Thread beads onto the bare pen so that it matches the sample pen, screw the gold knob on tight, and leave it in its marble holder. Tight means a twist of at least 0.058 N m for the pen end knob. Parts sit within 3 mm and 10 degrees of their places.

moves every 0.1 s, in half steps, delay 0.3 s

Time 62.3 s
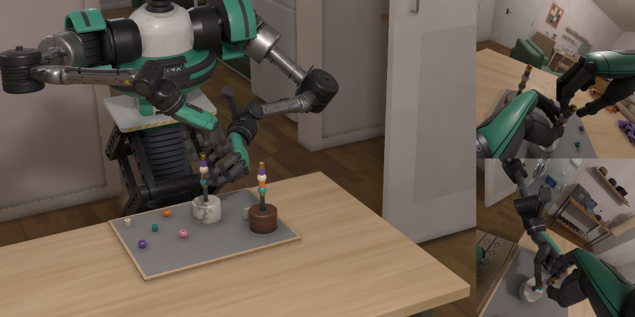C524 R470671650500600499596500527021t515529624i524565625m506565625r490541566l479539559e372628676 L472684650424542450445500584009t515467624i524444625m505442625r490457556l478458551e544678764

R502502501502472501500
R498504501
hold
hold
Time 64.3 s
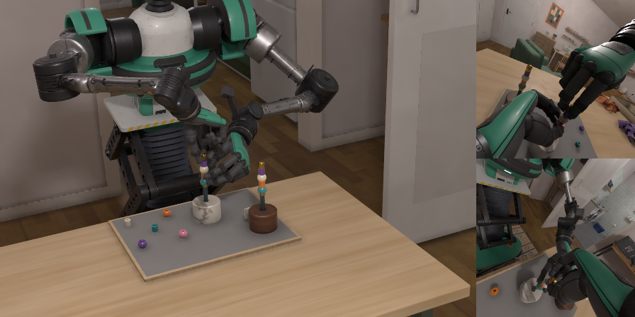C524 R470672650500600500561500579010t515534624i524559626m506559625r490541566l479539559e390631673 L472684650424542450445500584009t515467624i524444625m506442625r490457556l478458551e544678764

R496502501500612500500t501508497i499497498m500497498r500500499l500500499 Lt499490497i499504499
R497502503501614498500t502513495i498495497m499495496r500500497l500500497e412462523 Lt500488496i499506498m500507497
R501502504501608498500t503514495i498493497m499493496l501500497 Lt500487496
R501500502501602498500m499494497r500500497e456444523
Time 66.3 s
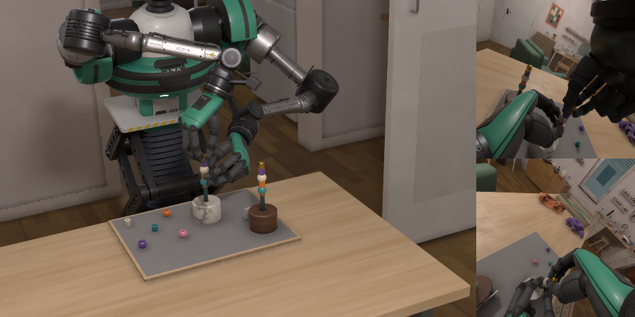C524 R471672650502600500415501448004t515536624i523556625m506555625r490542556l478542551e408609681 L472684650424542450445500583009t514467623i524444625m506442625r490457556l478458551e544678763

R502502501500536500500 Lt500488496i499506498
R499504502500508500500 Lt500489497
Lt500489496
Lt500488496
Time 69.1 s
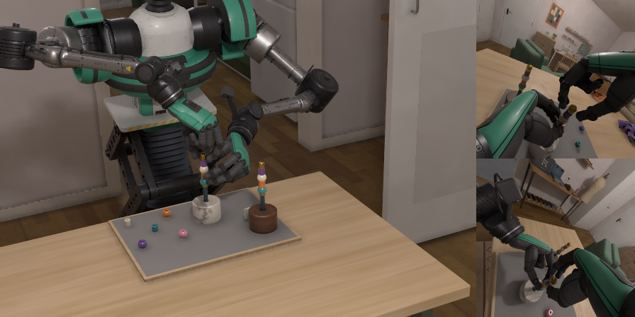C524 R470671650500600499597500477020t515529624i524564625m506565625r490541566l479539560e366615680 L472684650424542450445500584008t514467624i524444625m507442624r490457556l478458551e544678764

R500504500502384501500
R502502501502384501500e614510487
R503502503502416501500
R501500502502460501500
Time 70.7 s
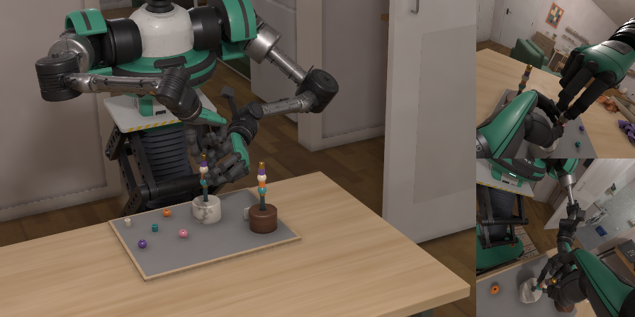C524 R470671650501600500557499582016t515531624i524562625m506562625r490541566l479539560e391631673 L472684650424542450445500584009t515467624i524444626m506442624r490457556l478458551e544678764

R500502500500512500500t500504500i500494500m500495500
R500502500500532500500t500503499i500498499m500499499
R498504499500570500500t501509497i499496498m500498498r500500498l500500498e427490506
R498504499500602500500t502514495i498495497m500495497r500500497l501500497
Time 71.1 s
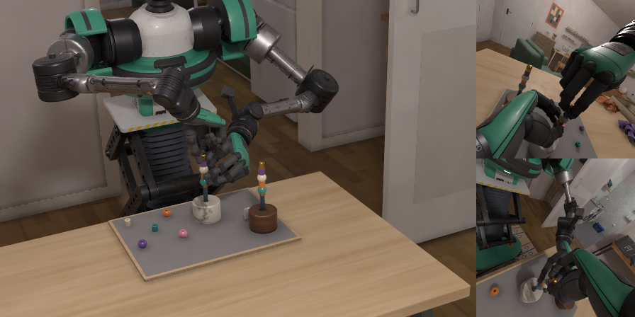C524 R470672650500600500562499579008t515534625i524557626m506557626r490541566l479539560e389631673 L472684650424542450445500584009t515467624i524444626m506442624r490457556l478458551e544678764

R498502501500614500500i498494497
R499502504500612500500t502513496i498492497m499493497r500500497l501501497e418466525
R501502502501606498500r500500497
R501502502499600498500l500500498
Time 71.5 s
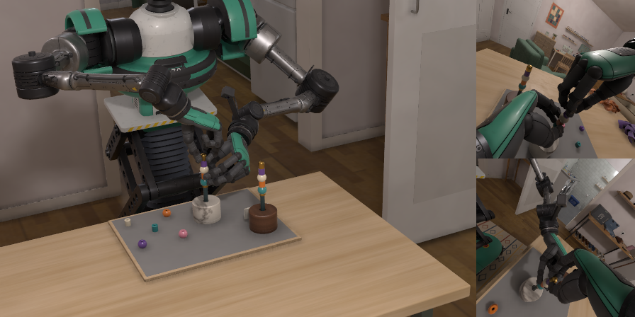C524 R470672650500600500592500539005t514537624i524556625m507556625r490541563l479539558e378630675 L472684650424542450445500584008t515466623i524444626m506442625r490457556l478458551e544678764

R501502502500596500500t503513496r500500497l500500498
R499502502500596500500e508452509 Lt501490498i499505498
R500502500500600500500r500501497l500501498e526474495
R502502501500608500500 Lt501492498i499504499
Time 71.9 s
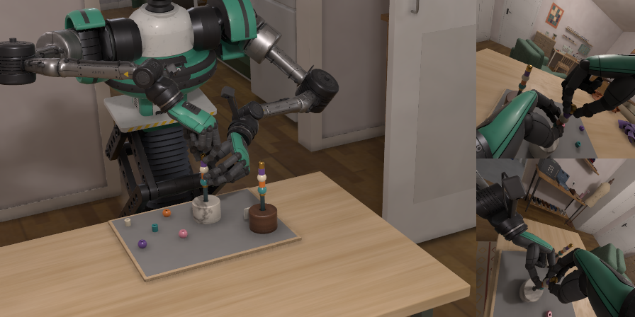C524 R470672650500600500595500468004t514537624i524556625m506556625r490541560l479540555e366623679 L472684650424542450445500584008t515466623i524444626m506442625r490457556l478458551e544678764

R502502501502616501500
R502502501499620502500r499501499l500501499e599468489
R502502499499622502500 Li499504498
R502502499501622504500e618472500
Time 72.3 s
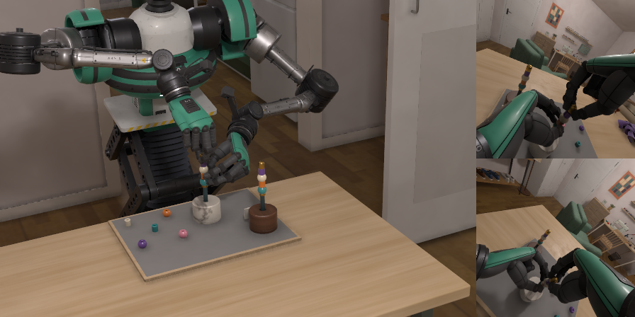C524 R470672650501600500551500414004t514537624i524556625m506556625r490541557l479540552e369617678 L472684650424542450445500584008t515466624i525444626m506442625r490457556l478458551e544678764

R502502501503622503500r500501499l500501499 Lt500490497i498505498
R501502502501620504500e614484516
R499506502501620502500e610490521 Lt500492498
R500502500501620502500e601496525 Lt500491497i499505498
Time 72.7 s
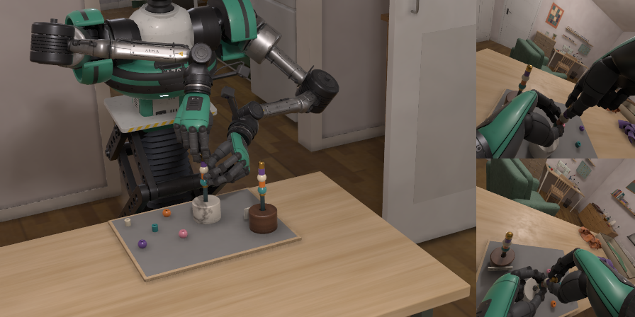C524 R470672650502600500471501404004t514537624i524555625m506555625r490542557l478541552e389613677 L472684650424542450445500584008t515466624i524444626m506442625r490457556l478458551e544678763

R500504500503622503500e590506528 Lt500490497i499506498
R501504502503622503500e584514526 Lt500488496i499507497m499507497
R501502502504604501500e566514523
R501502502502560501500
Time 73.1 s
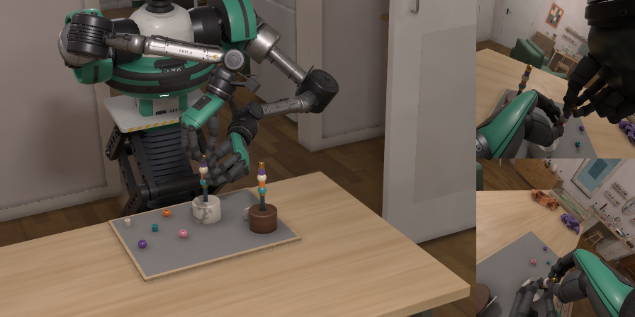C524 R470672650501600499410501456004t515536624i524555625m506555625r490543556l478542551e410610680 L472684650424542450445500583008t515466624i524443626m506442625r490457556l478458551e544678763

Lt501488496i499506498
hold
hold
Lt500492498i499504499m500505498
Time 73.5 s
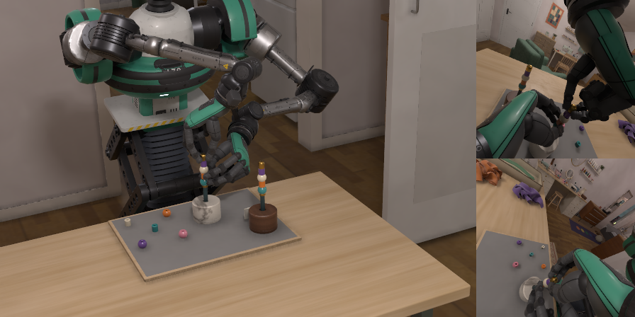C524 R470672650500600499401500513004t514537624i524555625m506555625r490543556l478542551e423613685 L472684650424542450445500584008t515466624i524444625m505442624r490457556l478458551e544678764

Rt502512496i499494498m500496498 Lm500504498
R499504502501496498500t501505498i499498499m500498499
R499504502500488500500t500499500i500501500m500501500
R500502500500474500500t500499500m500501500
R500502500500456500500t500498500i500501500m500502500
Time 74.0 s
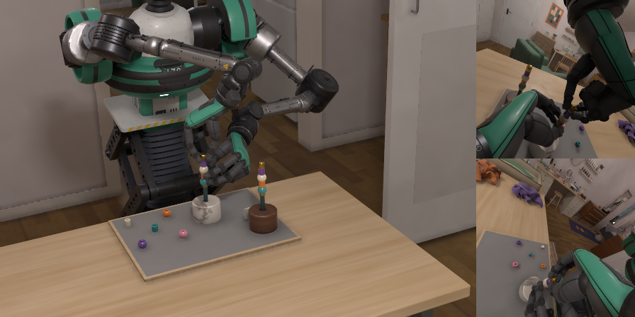C524 R470672650500600500401500513004t514537624i524555625m506556625r490543556l478542551e423613685 L472684650424542450445500584008t515466624i524444626m506442625r490457556l478458551e544678764

R500502500500430500500t500498500i500502500m500502500e465462500
R499502502500404500500t500496500i500505500m500505500
R499500502500390500500t500495500i500508500m500506500r500497503l500500503e436450498 Lt500490497i499505498m500505498
R499500502501386498500i500505500r500498506l500499504
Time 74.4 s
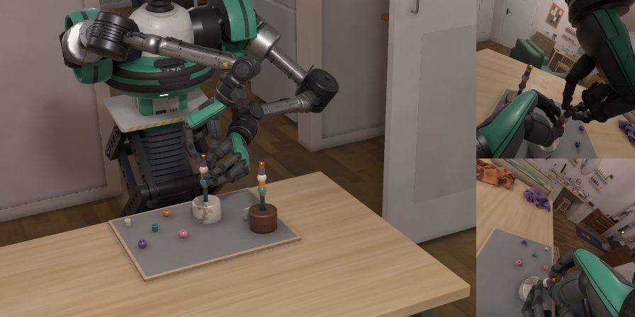C524 R470672650501600500400501496008t514534624i524557625m506557625r490543556l478542551e420611684 L472684650424542450445500584008t515466624i524444626m506442624r490457556l478458551e544678764

R498502501501386498500m501503500r500499505l501497506e412464496
R498502501498386499500r500500503l501498503
R498502501498386499500t501500500r500500502l500500502e395488495
R499500502501386498500r500500502l500500502
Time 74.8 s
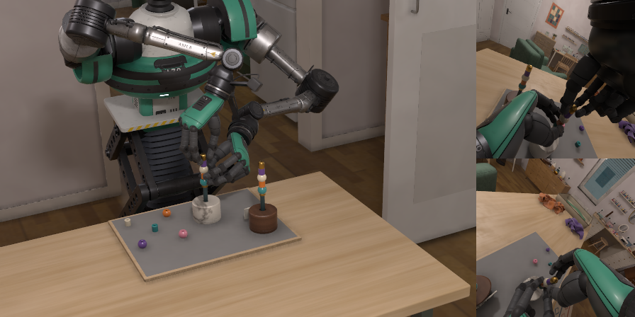C524 R470672650501600500427501431020t514529624i524564625m506563625r490540559l478542553e408602684 L472684650424542450445500584008t515466624i525444625m506442624r490457556l478458551e544678764

R498500499501386498500r500500502e390514498
R498502499501386498500r500500502
R498502499501390498500r500500502l501500501
R498504499501396498500r500500502e427540500
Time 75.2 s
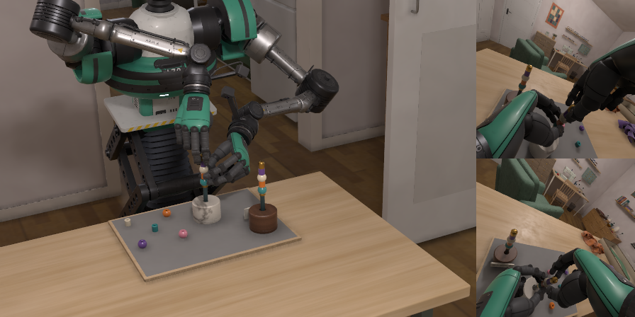C524 R470672650500600500499500400021t515529624i524564625m507564625r490540563l478540557e388600682 L472684650424542450445500584008t515466624i525444625m506443624r490457556l478458551e544678764

R499502496501402498500l500499501
R499502496501408498500l500499501
R499502496501410496500e480572482
R499502496501408498500e496592476
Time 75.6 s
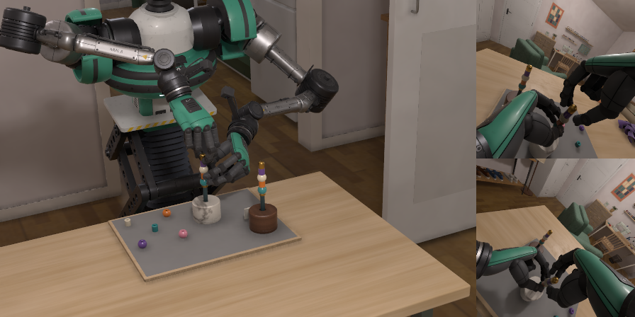C524 R470672651500600500569500427021t515529624i524564625m507564625r490540565l479540559e371606682 L472684650424542450445500584008t515466624i525444625m506443624r490457556l478458551e544678764

R497504495502404499500e520594473
R499504498502398499500
R501502498502390499500
R502502499502386501500 Lt500488496i498506498
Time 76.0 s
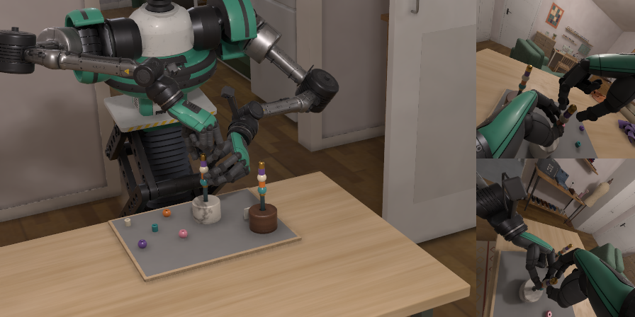C524 R470671650500600499599500483021t515529624i524564625m507564625r490540566l479539560e366619679 L472684650424542450445500583008t515466624i525444625m506443624r490457556l478458551e544678764

R502504501502384501500e615512485
R502502501502412501500
R501500502502454501500 Lm500506498
Lt500491497i499505498m500505498
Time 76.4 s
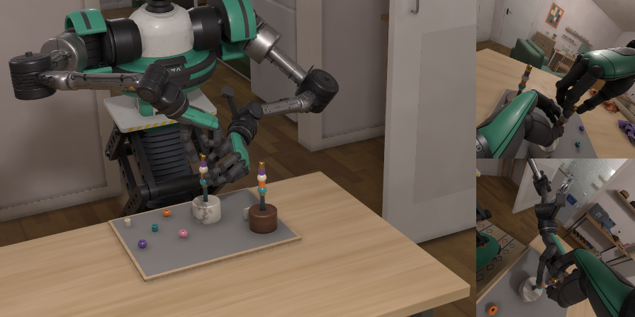C524 R470672649501600499584500554021t515529624i524564625m507564625r490540566l479539560e379631674 L472684650424542450445500583008t515466624i524444625m506443624r490457556l478458551e544678764

hold
Lt500489497i499506498
hold
Rt500501500i500498500 Lt500491497i499504499m500504498
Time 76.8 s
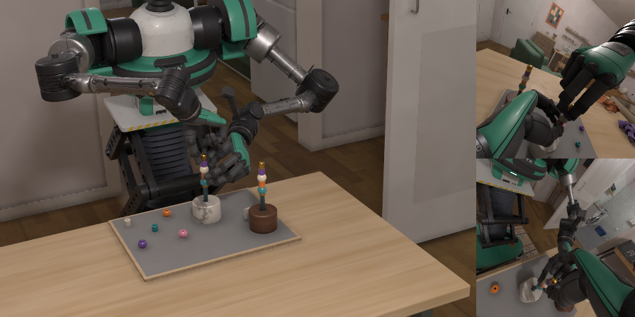C524 R470672650501600500557499582021t515529624i524564625m507564625r490540566l479539560e391631673 L472684650424542450445500584008t515466624i524444625m506442625r490457556l478458551e544678764

R501502498500502500500t500504500i500495500m500496500 Lt500489496i499505498m500505498
R499502498500506500500t500504500
R499502498500508500500t500504500i500495500m500496500 Lt500490497
R498502499500508500500t500504500i500495500m500496500
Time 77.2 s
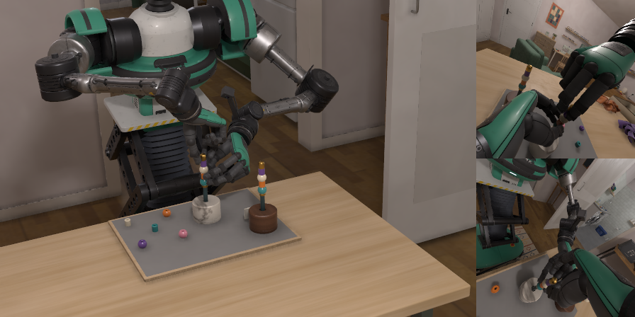C524 R470672650501600500557499582020t515529624i524564625m507564625r490540566l479539560e391631673 L472684650424542450445500584008t515466624i524444626m506442624r490457556l478458551e544678764

R500502500500510500500t500504500i500495500m500496500
R500502500500516500500t500504500i500499499m500496500
R500502500500546500500t499500500i499498499m499500500
R498502499500586500500t500505498i499496499m500499499r500500499l500500499e412490508
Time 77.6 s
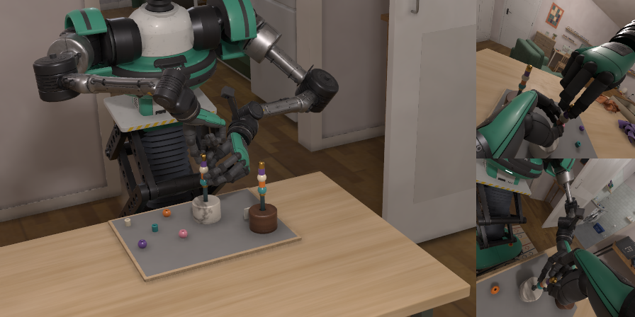C524 R470672649501600500560499580010t515534624i524558626m507560625r490540566l479539560e390631673 L472684650424542450445500584008t515466624i525444625m506442624r490457556l478458551e544678764

R498502501500610500500t501510496i498493498m500496498r500500497l501500497
R497502503500616500500t502514495i498492497m500494497e406468523 Lt500488496i498507498m499507497
R499500504501610498500r500500497l501501497e433452525
R501500502501602498500i499493498r500500497l501501497
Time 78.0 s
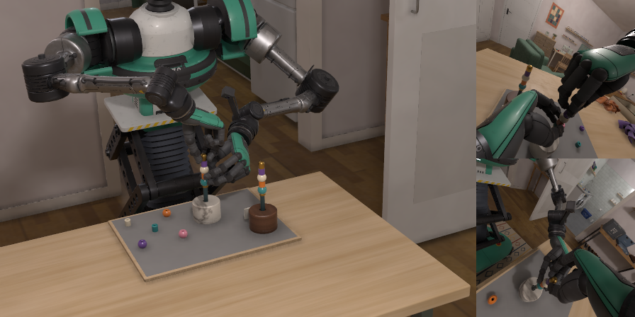C524 R470672649500600500582500557007t514535624i524557625m506558625r490540566l478539560e381631674 L472684650424542450445500584008t515466624i525443625m506442624r490457556l478458551e544678764

R501500502501596498500t503512496e479446517
R501502502500596500500r500500497l500500498 Lt500491497i499505498m500505498
R500502500500596500500l500500498e519448507 Lt500492498
R502502501500602500500r500501497l500500498e541446503 Lt500490497
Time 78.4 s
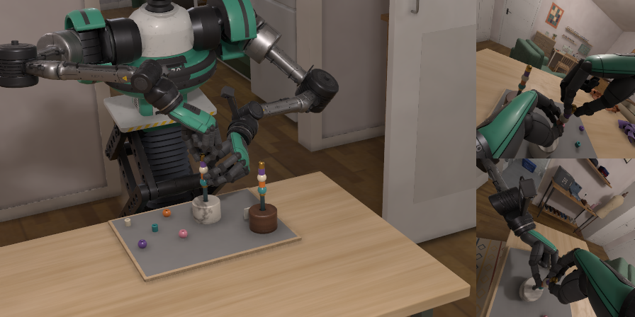C524 R470672650500600500599500485004t514537624i524555625m506557624r490540562l479540556e366623678 L472684650424542450445500584008t515466624i524444626m505442624r490457556l478458551e544678764

R502502501499608502500 Lt500489497i498506498
R502502501499614502500r500501498l500501498e585458495 Lm500506497
R502502499499618502500 Lt500488496i498507498m500507497
R501502498501622502500e615472499
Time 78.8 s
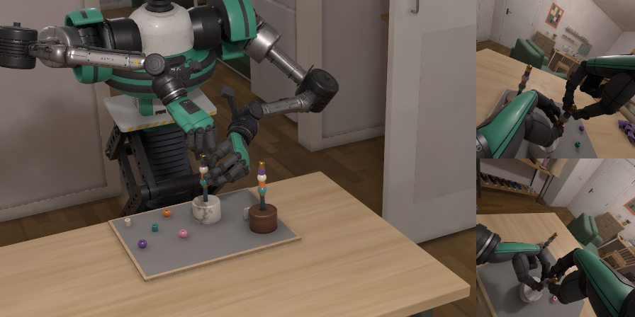C524 R470672650501600501568500427004t514537624i524555625m506557624r490540559l479540553e368613680 L472684650424542450445500584008t514466624i524444626m505442625r490457556l478458551e544678764

R500502500501622502500r499501499l500501499 Li499507497
R502502501501622502500
R502502501501620502500e606514507
R501502502503620503500
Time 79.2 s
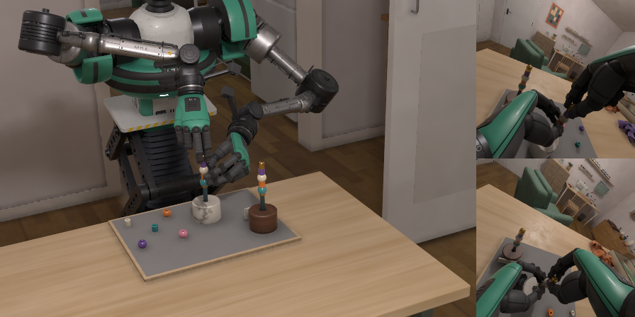C524 R470672650502600500495500400004t514537624i524555625m506557624r490541557l479541551e386606679 L472684650424542450445500584008t515465624i524443626m506442625r490457556l478458551e544678763

R499502502503620503500e596528513
R501504502503620503500e588526521
R499504502503620503500e579520522
R501502502504592501500e559514521
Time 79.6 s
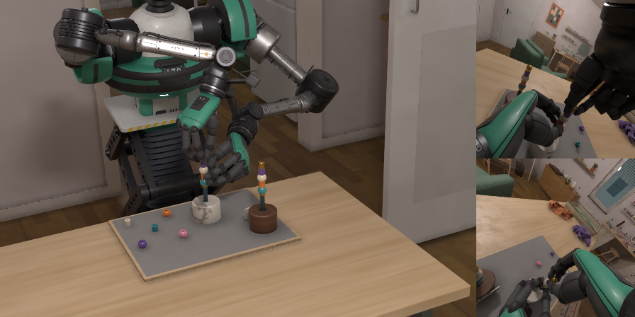C524 R470672649502600499423501436004t514536624i524555625m506557624r490542556l478542551e407608680 L472684650424542450445500583008t515465624i524443626m506442625r490457556l478458551e544678763

R501502502502548501500t504513496r500501500
hold
Rt504510497i498495498m499496499
Rt503508498m500497499
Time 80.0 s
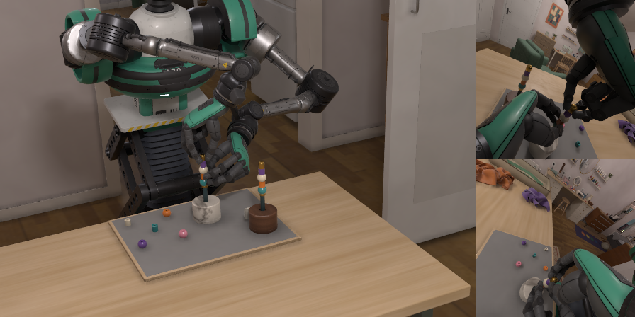C524 R470672649501600499400501508004t514537624i524555625m506557624r490542556l478542551e422613684 L472684650424542450445500584008t515465624i524443625m506442625r490457556l478458551e544678763

Rm500497499
hold
Rt503509497i499495498
R500502500501498498500t502507498i499496499m500498499
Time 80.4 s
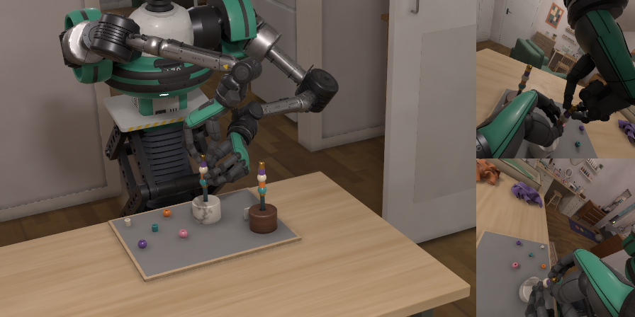C524 R470672650500600500401500514005t515536624i524555625m506557625r490543556l478542551e423613685 L472684650424542450445500584008t515466624i524443625m506442625r490457556l478458551e544678764

R500502500500494500500t501502500i500499500m500499500
R500502500500484500500t500499500i500501500m500501500
R500504500500468500500t500499500m500501500
R500502500500448500500t500498500i500502500m500502500
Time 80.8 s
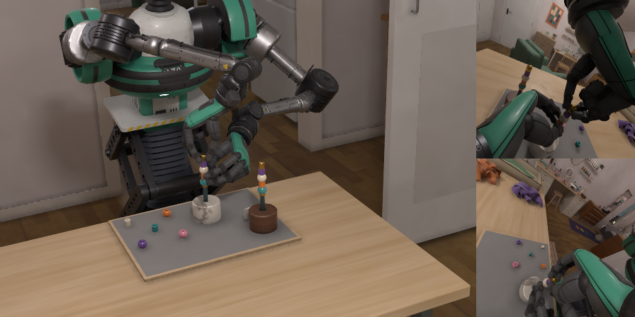C524 R470672650501600500401501513005t515536624i524556626m506557625r490543556l478542551e423613685 L472684650424542450445500584008t515466624i524443625m506442625r490457556l478458551e544678764

R499502502500422500500t500498500i500502500m500503500e461460499
R499502502500400500500t500494500i500508500m500507500r500499502l500499501
R498502501501388498500t500495500l500499503e428448498
R498500501501386498500t500497500i500505500r500498506l501498506
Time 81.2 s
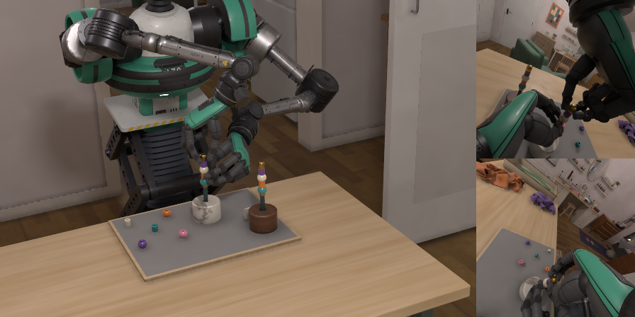C524 R470672650500600500401500486010t515534624i524558626m506559625r490543556l478542551e420610685 L472684650424542450445500584008t515466624i524443625m506442625r490457556l478458551e544678764

R498500501498386499500r500499504
R499502502498386499500m500500501l500500502e402480495
R499500502501384498500r500500502l500500502
R498502501501384498500l501499502e389508495
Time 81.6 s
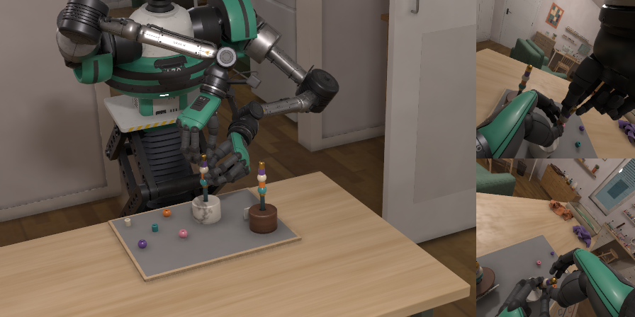C524 R470672650501600500439501421021t515529624i524565626m506565625r490541561l478540555e407601684 L472684650424542450445500584008t515466624i524443625m506442625r490457556l478458551e544678764

R498502499501386498500r500500502l501499503
R498502499501388498500r500500502e401532499
R499502498501392498500r500500502
R499502498501398498500e434540500
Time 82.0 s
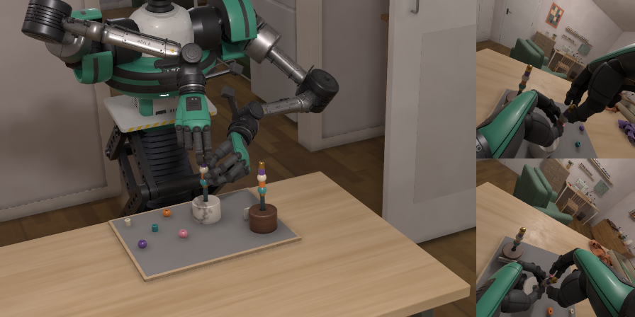C524 R470672650500600500515500401021t515529624i524565626m506565626r490541563l479539558e386600682 L472684650424542450445500584008t515466624i524443625m506442625r490457556l478458551e544678764

R497502497501404498500
R499502496501408498500
R501502496501410498500e485576479
R501504496501408498500e503598474
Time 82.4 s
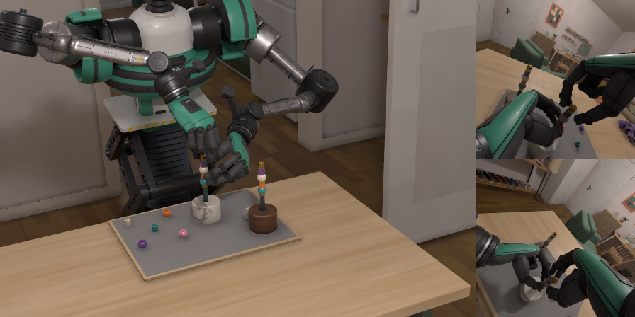C524 R470672650500600500578500437021t515529624i524565626m506565626r490541565l479539559e370607682 L472684650424542450445500584008t515466624i524443625m506442625r490457556l478458551e544678764

R497506495502402499500
R497502495502394499500
R500504500502388501500
R502502501502386501500
